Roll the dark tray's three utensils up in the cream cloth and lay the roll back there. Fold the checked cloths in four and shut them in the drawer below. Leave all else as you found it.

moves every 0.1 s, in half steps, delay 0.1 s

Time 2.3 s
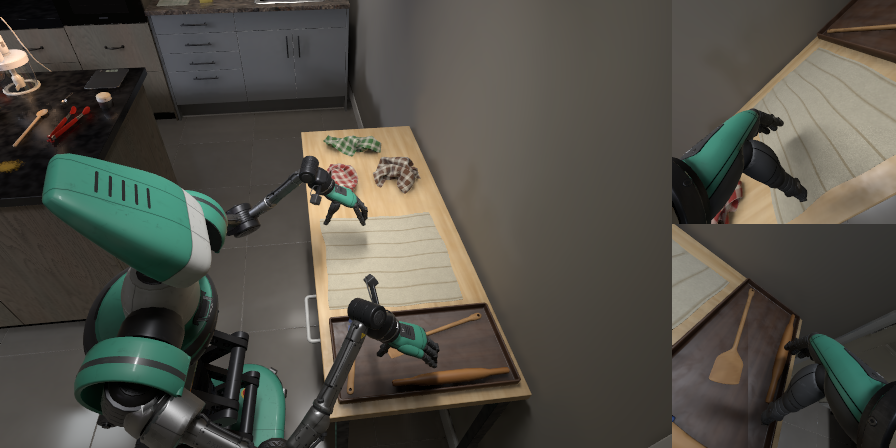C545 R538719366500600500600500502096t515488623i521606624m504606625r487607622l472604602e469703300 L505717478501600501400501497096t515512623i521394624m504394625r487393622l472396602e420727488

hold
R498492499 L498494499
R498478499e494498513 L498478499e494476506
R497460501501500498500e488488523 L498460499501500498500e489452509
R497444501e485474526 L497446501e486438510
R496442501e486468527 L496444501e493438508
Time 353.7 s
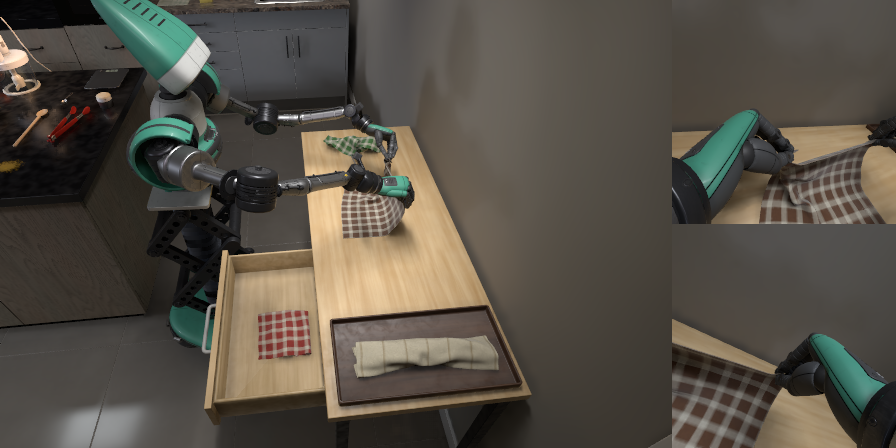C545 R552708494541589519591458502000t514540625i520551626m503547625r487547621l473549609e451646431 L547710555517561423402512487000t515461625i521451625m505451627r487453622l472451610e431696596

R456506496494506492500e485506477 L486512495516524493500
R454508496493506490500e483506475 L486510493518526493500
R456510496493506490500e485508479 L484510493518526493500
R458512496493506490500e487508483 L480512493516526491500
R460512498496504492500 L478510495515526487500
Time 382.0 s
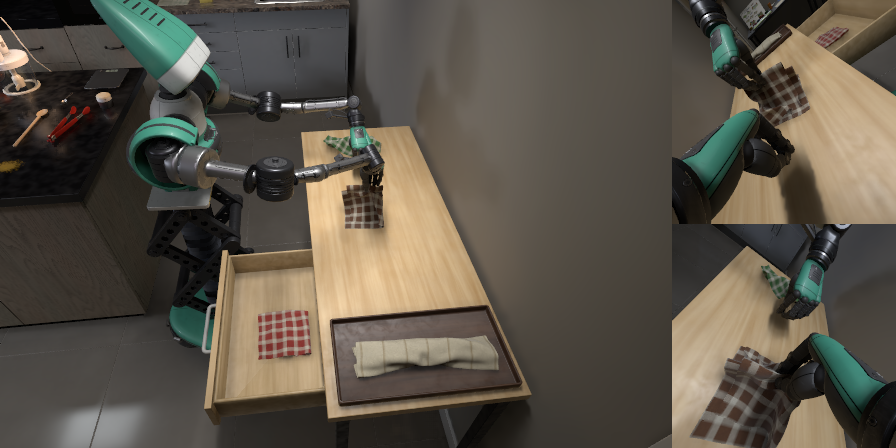C545 R524719523500600500512500599000t513537624i520549625m504551625r488547622l473549609e459654450 L517729570501600493481507598000t512459622i522452625m504450625r487449622l472447609e433687603

hold
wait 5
R498480498
R498460498
R496436496
R494424494
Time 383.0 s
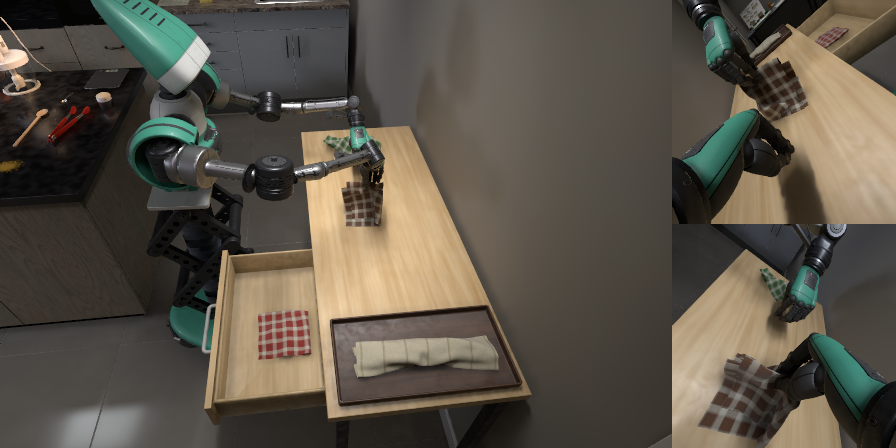C545 R524714522500600500512500599000t513537624i520549625m504551625r488547622l473549609e459652449 L517729570501600493481507598000t512459623i522453625m504449625r487449622l472447609e433687603

R492424492e493460484
R490438491e493462486
R487460489498500500500
R487478487
R483492483498498502500
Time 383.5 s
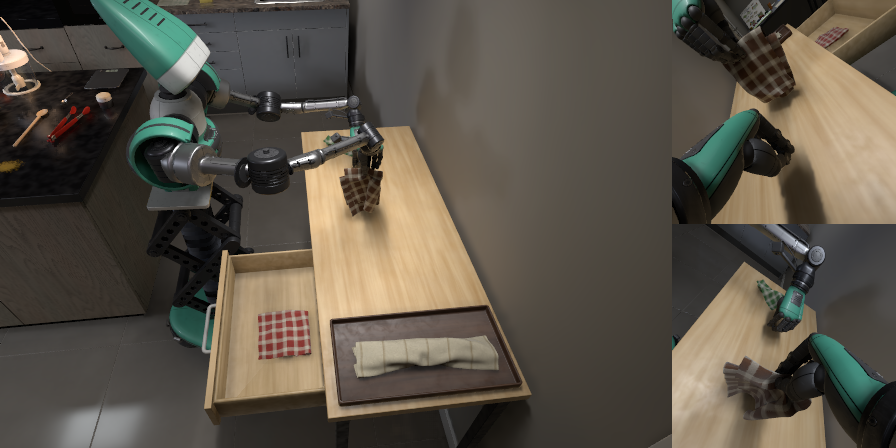C545 R521699520500600500512500599000t513537624i520549625m504551625r488547622l473549609e457644444 L517729570501600493481507598000t512459623i522453625m504449625r487449622l472447609e433687603

R477496479498496502500
R471496473
R466496470498496500500
R462498466
R458498462498496500500
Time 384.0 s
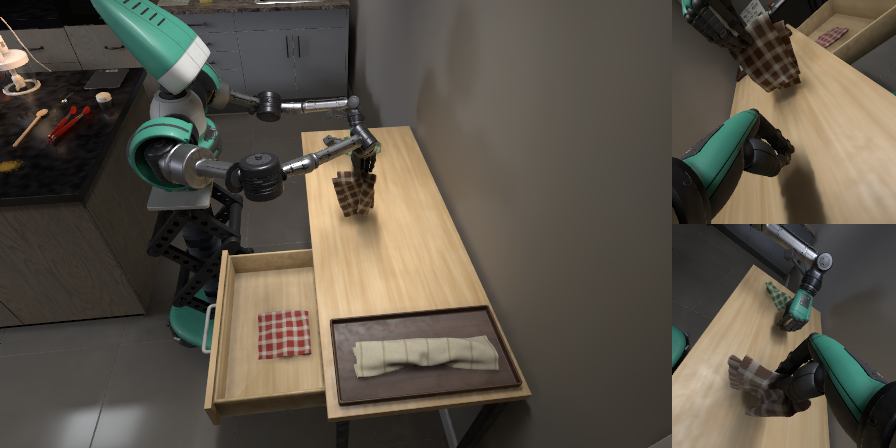C545 R514698514500600498509502600000t513537624i520549625m504551625r488547622l473549609e453642437 L517729570501600493481507598000t512459623i522453625m504449625r487449622l472447609e433687603

R456498458498496500500
R454498454498496502500e465492450
R449498451498496502500e461494446
R447496449e455496448
R443498447498496502500
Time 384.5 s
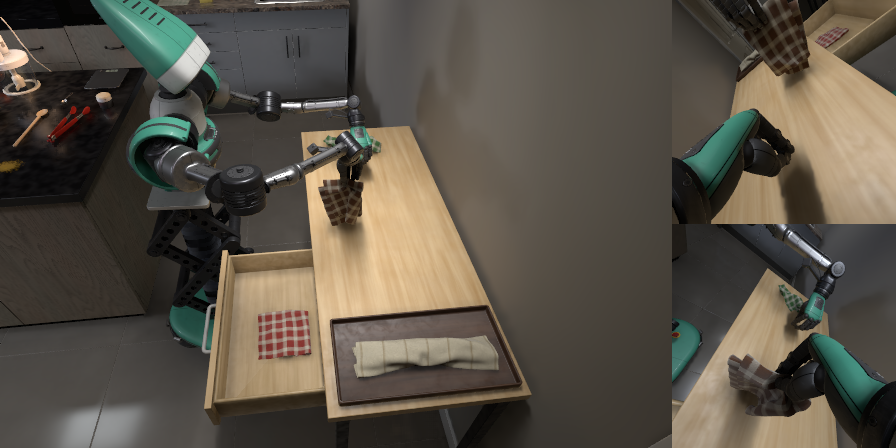C545 R503698502500600497506503600000t513537624i520549625m504551625r488547622l473549609e445641423 L517728570501600493481507598000t512459623i522453625m504449625r487449622l472447609e433687603

R443496445498496500500
R445496441498496500500
R445498439498496502500 Lt500498500
R443498439498496502500
R443498439496496502500
